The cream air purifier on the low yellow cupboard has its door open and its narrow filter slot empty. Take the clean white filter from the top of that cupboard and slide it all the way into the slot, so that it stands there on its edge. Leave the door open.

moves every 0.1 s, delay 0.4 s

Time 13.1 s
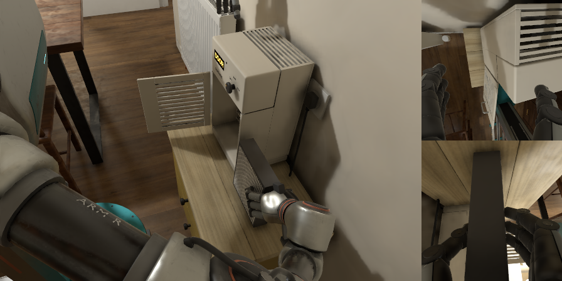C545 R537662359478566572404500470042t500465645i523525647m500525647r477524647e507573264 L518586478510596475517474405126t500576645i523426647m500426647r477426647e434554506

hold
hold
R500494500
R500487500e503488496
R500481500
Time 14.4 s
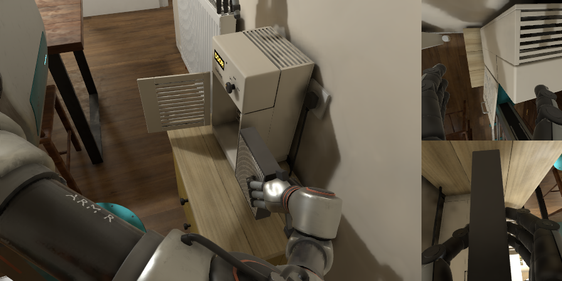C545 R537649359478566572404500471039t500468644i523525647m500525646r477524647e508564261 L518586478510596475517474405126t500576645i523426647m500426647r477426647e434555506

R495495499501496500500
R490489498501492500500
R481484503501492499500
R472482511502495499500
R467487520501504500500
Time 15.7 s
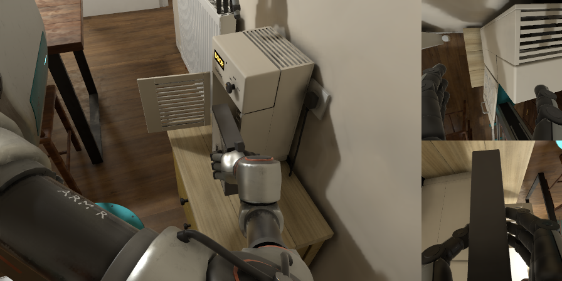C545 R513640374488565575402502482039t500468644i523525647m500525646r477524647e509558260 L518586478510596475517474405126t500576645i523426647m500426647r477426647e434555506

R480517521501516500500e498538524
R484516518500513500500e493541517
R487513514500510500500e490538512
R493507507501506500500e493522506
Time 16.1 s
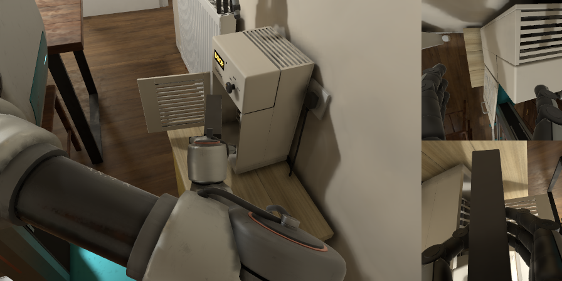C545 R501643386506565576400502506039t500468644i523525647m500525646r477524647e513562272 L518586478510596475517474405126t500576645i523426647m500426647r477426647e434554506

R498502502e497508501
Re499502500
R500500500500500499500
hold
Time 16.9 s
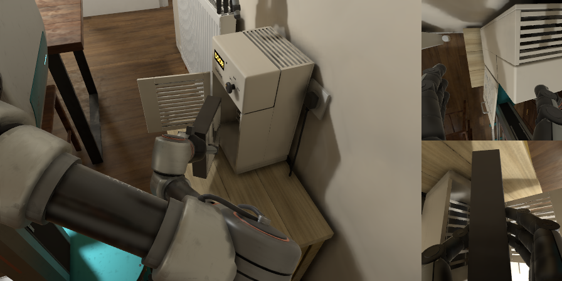C545 R494650395523565573404502528039t500468644i523525647m500525646r477524647e511579281 L518586478510596475517474405126t500576645i523426647m500426647r477426647e434555506

R514501527501505500500
R513502525501505500500
R512501523500504499500
R511501519
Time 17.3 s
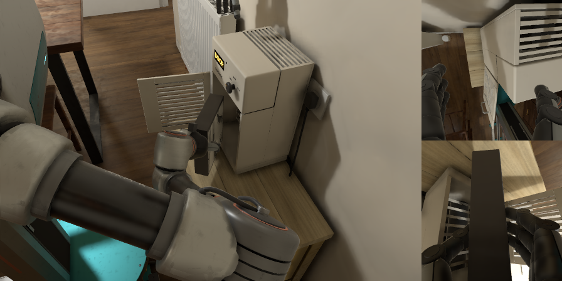C545 R496650399524565572405502530039t500468644i523525647m500525646r477524647e512580286 L518586478510596475517474405126t500576645i523426647m500426647r477426647e434555506

R512500517500501500500
R512500516
R511501514
R509502513
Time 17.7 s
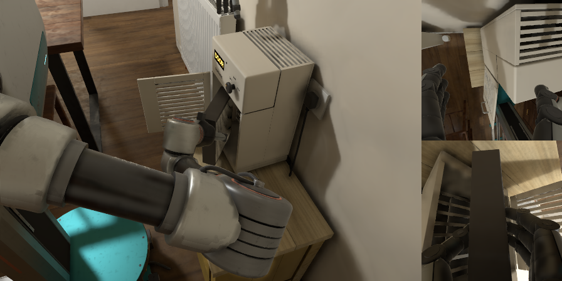C545 R502651411529565570407502537039t500468644i523525647m500525646r477524647e512582297 L518586478510596475517474405126t500576645i523426647m500426647r477426647e434554506

R508503511
R505506506
R502507502
R500504500
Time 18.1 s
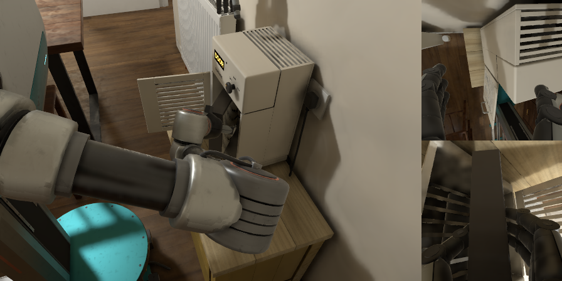C545 R507652418530565570407502537039t500468644i523525647m500525646r477524647e513581303 L518586478510596475517474405126t500576645i523426647m500426647r477426647e434554506

R500501500
hold
hold
R500502500t500523493i500486496m500487496r500486496
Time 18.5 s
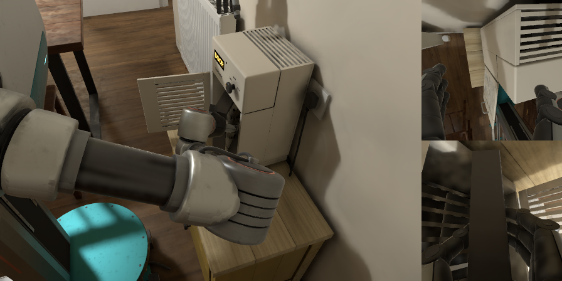C545 R510654421530565570407502537039t500468644i523525647m500525646r477524647e512583306 L518586478510596475517474405126t500576645i523426647m500426647r477426647e434555506

Rt500508499i500495499m500495499r500495499
R500501501500502500500t500499500i500501500m500501500r500501500
R500501501500503500500t500499500
R499502502500504500500t500499500i500502500m500502500r500502500
R498502503500505500500t500499500i500503500m500503500r500502500
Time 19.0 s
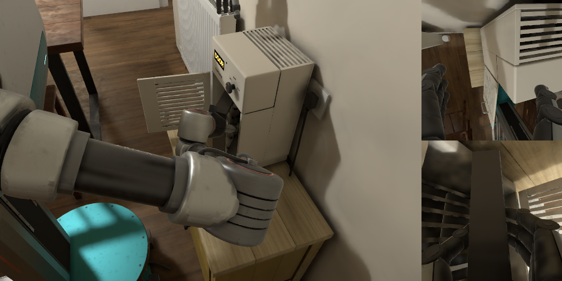C545 R510654421530565570407502537039t500468644i523525647m500525646r477524647e512583305 L518586478510596475517474405126t500576645i523426647m500426647r477426647e434555506

R498500503500506500500t500495500i500507500m500508500r500508500
R498499501500507500500t500489500i500513500m500513500r500514500e498502507
R495496492500507500500t500489500r500512500
R491493481500506500500t500494500
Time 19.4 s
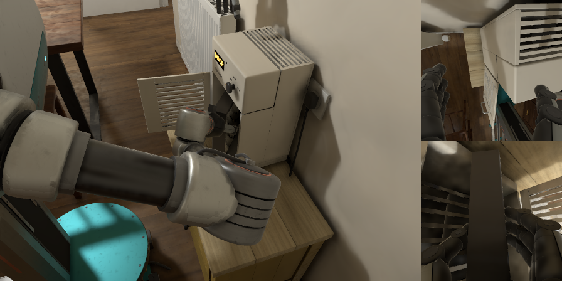C545 R509655422533565569409502542044t500465645i523527647m500527647r477526647e511584306 L518586478510596475517474405126t500576645i523426647m500426647r477426647e434555506

R488491471500507500500t500499500
R484492469500508500500t500502500
R477504483498509501500
R472517500497510503500t500503500i500497500m500497500r500497500e488521521
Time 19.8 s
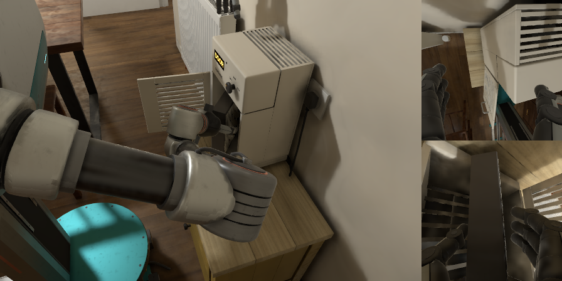C545 R508654420540565565414502551064t500457645i523538647m500538647r477538647e510586308 L518586478510596475517474405126t500576645i523426647m500426647r477426647e434554506

R470524512496510505500t500508500i500495500m500495500r500495500
R472526518495510505500t500505500
R481527523496510504500t500505500i500495500m500495500r500495500
R491527528496509504500t500505500i500495500m500495500r500495500
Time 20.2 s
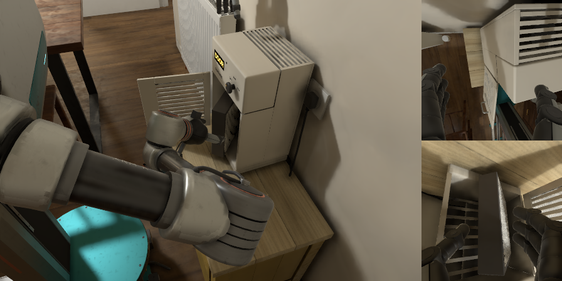C545 R499654410547566559421502561065t500457645i523540647m500540647r477540647e509590302 L518585477510596475517474405126t500576645i523426647m500426647r477426647e434554506

R500525530496508505500t500505500
R506522529496507505500t500503500i500498500m500499500r500498500e485505533
R507518525497505503500t500511498i500494499m500494499r500494499e488502528
R505513519498503502500t500502500i500498500m500498500r500498500
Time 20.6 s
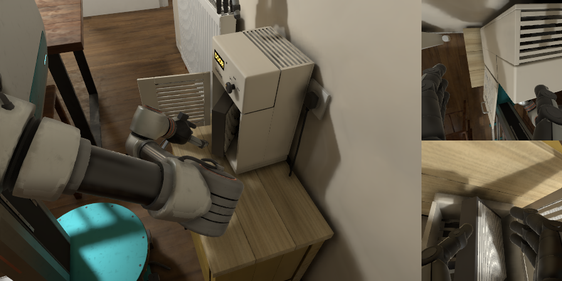C545 R490666418550573547431500572054t500462645i523534647m500534647r477535647e500600317 L518586478510596475517474405126t500576645i523426647m500426647r477426647e434554506

R503507510499502502500t500509498i500495499m500494499r500495499
Rt500497501i500502500m500502500r500502500
hold
hold
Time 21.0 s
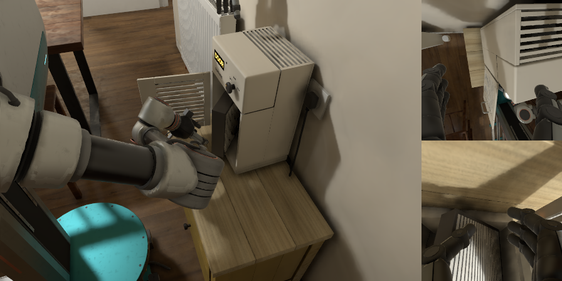C545 R492675430550578538438501579044t500469644i523530646m500530646r477530647e493604332 L518586478510596475517474405126t500576645i523426647m500426647r477426647e434555506

R509500500500501500500
R518500500500502500500t500499500
R522500499500502500500
R521500497500502500500
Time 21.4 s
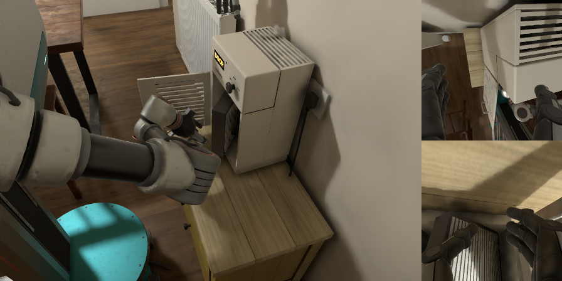C545 R492676432549579537439500580043t500469645i523530646m500530646r477530646e491604334 L518586478510596475517474405126t500576645i523426647m500426647r477426647e434555506

R521500496
R522500496
R522499497e508492495
R521500497e508492496
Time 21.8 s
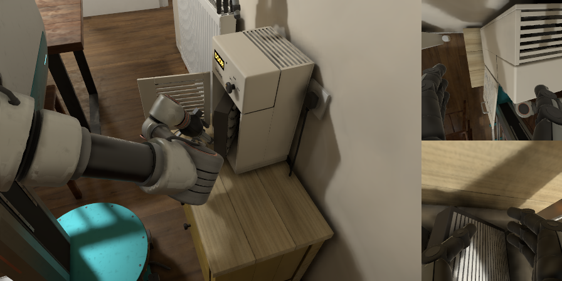C545 R500676431550579535442501581046t500468645i523531646m500531646r477531646e493603334 L518586478510596475517474405126t500576645i523426647m500426647r477426647e434555506

R521501497
R522500498
R521499499
R519500499
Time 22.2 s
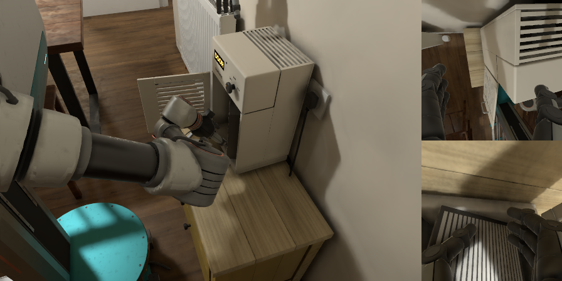C545 R509676430550579535442500581045t500468645i523531646m500531646r477531646e495601331 L518586478510596475517474405126t500576645i523426647m500426647r477426647e434554506

R516500499
R512499499
R507499500
hold
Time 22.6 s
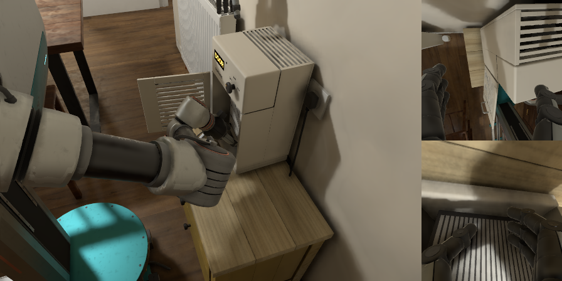C545 R519676429550579535442500582045t500468645i523531646m500531646r477531646e498599330 L518586478510596475517474405126t500576645i523426647m500426647r477426647e434555506

Rt500497501
Rr500498500
R504498501t500493501i500503500m500503500r500501500
R495495498t500486501i500509500m500508500r500508500
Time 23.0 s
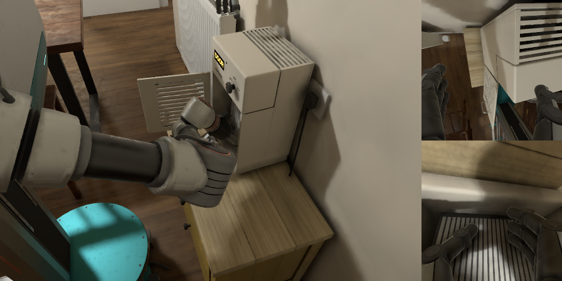C545 R521676428550579535442500581043t500470644i523531646m500531646r477532646e498598329 L517585478510596475517474405126t500576645i523426647m500426647r477426647e434555506

R484492494t500478500i500514500m500514500r500515500
R473489490t500483500r500513500e504499491
R467485488t500492499r500508500e504498491
R468479489t500499500e504498491
R471474490e505496493
R474471491e505494496
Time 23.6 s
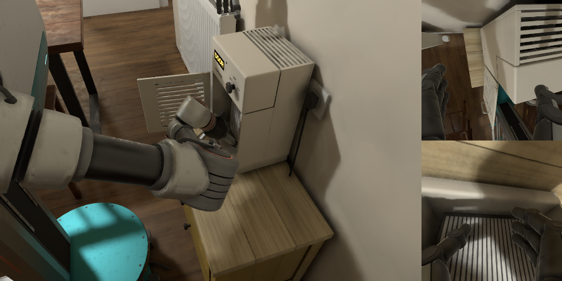C545 R517674427550579535442500582066t500456645i523540646m500540646r477541647e499598328 L518586478510596475517474405126t500576645i523426647m500426647r477426647e434555506

R477472492e505494498
R482476494
R486481496
R492489498
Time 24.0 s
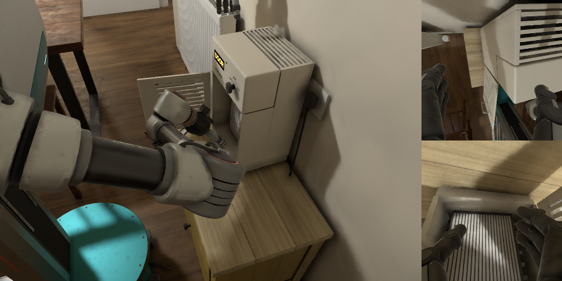C545 R503663422550579536442500581075t500452645i523545646m500545646r477546647e501597324 L518586478510596475517474405126t500576645i523426647m500426647r477426647e434555506

hold
hold
hold
hold
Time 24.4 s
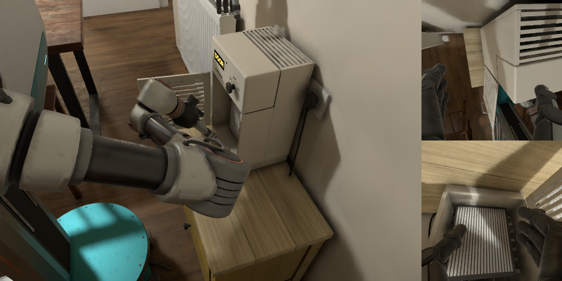C545 R496654419550579536442500581075t500453645i523545646m500545646r477546647e503595323 L518586478510596475517474405126t500576645i523426647m500426647r477426647e434555506

hold
hold
hold
hold
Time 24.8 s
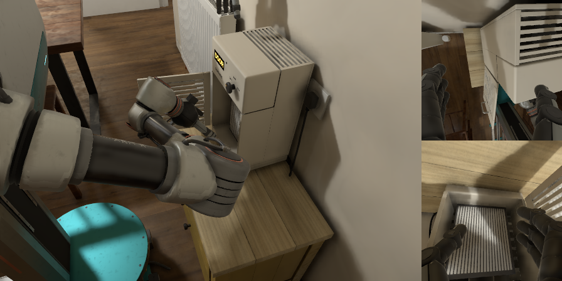C545 R496653419550579535442500581075t500453645i523545646m500545646r477546647e503595323 L518586478510596475517474405126t500576645i523426647m500426647r477426647e434555506

hold
hold
hold
hold
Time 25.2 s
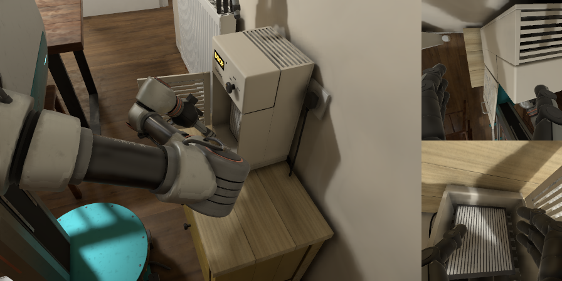C545 R496653419550579535442500582075t500453645i523545646m500545646r477546647e503595323 L518586478510596475517474405126t500576645i523426647m500426647r477426647e434555506

done
